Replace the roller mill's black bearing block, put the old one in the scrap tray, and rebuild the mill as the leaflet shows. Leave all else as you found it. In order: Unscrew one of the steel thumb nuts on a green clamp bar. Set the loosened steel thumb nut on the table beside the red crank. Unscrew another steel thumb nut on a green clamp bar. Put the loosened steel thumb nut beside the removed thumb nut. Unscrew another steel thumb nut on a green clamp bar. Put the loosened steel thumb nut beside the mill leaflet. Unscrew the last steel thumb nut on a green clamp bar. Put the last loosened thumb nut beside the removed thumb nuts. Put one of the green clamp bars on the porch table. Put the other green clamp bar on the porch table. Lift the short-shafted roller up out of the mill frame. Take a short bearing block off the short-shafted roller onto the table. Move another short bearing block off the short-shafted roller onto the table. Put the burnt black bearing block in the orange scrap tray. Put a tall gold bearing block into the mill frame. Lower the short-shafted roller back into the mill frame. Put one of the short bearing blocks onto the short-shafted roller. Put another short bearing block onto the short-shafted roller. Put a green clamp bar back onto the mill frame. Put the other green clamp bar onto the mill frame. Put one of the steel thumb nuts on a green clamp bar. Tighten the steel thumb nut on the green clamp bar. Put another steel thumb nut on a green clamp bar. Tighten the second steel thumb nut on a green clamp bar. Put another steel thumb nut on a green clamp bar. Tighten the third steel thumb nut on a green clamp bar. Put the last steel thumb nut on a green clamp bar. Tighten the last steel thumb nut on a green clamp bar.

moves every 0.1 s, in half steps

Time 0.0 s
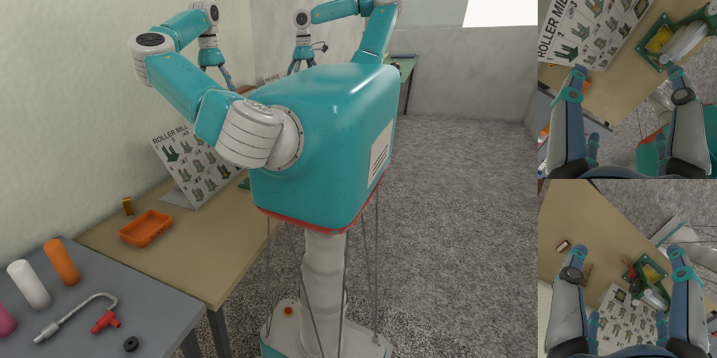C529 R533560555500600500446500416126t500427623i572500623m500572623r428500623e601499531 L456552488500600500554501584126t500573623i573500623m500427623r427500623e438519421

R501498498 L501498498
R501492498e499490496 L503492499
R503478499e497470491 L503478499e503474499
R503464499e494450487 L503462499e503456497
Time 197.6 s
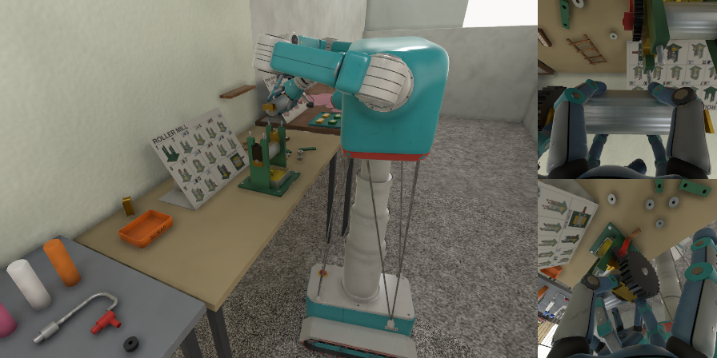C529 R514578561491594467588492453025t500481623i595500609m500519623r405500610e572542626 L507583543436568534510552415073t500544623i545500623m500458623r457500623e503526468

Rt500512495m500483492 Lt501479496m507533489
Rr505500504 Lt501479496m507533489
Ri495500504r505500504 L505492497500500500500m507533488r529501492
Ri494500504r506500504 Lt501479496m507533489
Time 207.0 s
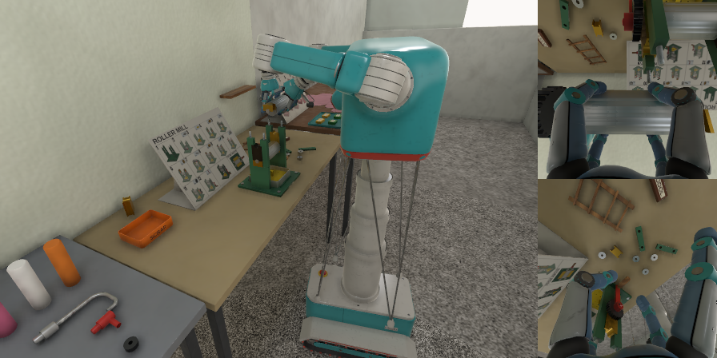C529 R501595582509600502588493453041t500473623i596500608m500527623r408500612e557546619 L507583543436569534510552415073t500544623i545500623m500458623r457500623e503526468

R517390506508498494500e499408497 Lt501479495i464501488m510532489r525501494
R514390496508498494500e494396487 Lt501479495i464501488m510532489r525501494
R504396474511500493500e480396470 Lt501479496i464501488m510532489r525501494
R491416449511500493500e463410452 Lt501479496i464501488m510532489r525501494
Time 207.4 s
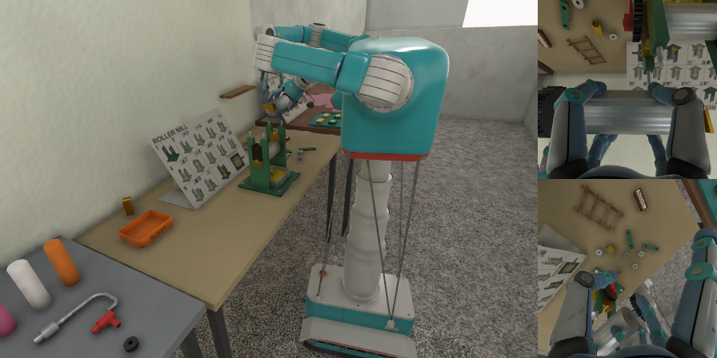C529 R502570580514599509588492453041t500473623i596500608m500527623r408500612e555525616 L508583543436569534510552415073t500544623i545500623m500458623r457500623e503526468

R473444420508498494500e444424432 Lt501479496i464501488m510532489r525501494
R464472402508498494500e430450417 Lt501479495i464501488m510532489r525501494
R460486397508500496500e431462408 Lt501479495i464501488m510532489r525501494
R458490396508500496500e435472401 Lt501478495i464501488m510532489r525501494
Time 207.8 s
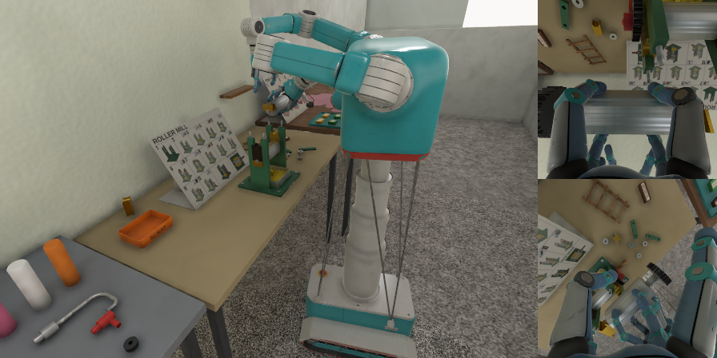C529 R493564560518597515588491453041t500473623i596500608m500527623r408500612e542513600 L507583543436569534510552415073t500544623i545500623m500458623r457500623e503526468

R460492395508500496500e438480394 Lt501479496i464501488m510532489r525501494
R469498393508500496500e449482391 Lt501479496i464501488m510532489r525501494
R491504392508498496500e461488399 Lt501479496i464501488m510532489r525501494
R514512399508498496500 Lt501479495i464501488m510532489r525501494
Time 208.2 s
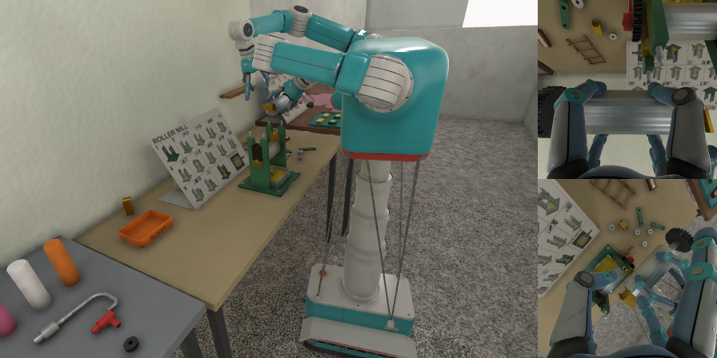C529 R488564537521596521588491453041t500473623i596500608m500527623r408500612e531509577 L507583543436569534510552415073t500544623i545500623m500458623r457500623e503526468

R537520419507500498500 Lt501478495i464501488m510532489r525501494
R547524446507500498500 Lt501478495i464501488m510532489r525501494
R541522469 Lt501478496i464501488m510532489r525501494
R526514485 Lt501479496i464501488m510532489r525501494
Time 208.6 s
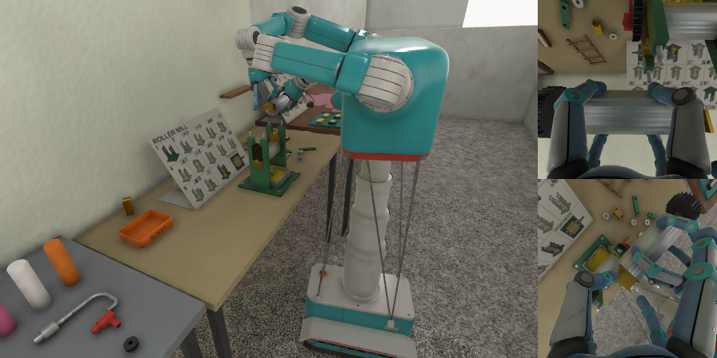C529 R495569527523594525588491453041t500473623i596500608m500527623r408500612e528510569 L507582543436569534510552415073t500544623i545500623m500458623r457500623e503526468

R513506494 Lt501479495i464501488m510532489r525501494
R507500498 Lt501478495i464501488m510532489r525501494
Lt501478495i464501488m510532489r525501494
Lt501479495i464501488m510532489r525501494
Lt501479495i464501488m510532489r526501494
Lt501479495i464501488m510532489r525501494
